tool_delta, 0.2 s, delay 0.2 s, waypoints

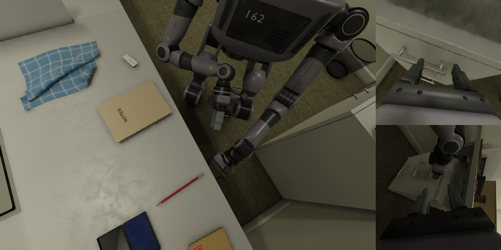R 192 657 223, -10 50 -86, -4 -87 -50, 46. L 173 780 26, -59 64 -50, -64 0 77, 70. Camera 848, 11 94 32, 99 -12 0

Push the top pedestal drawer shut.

R500500501501500500500 L455480430500501500524
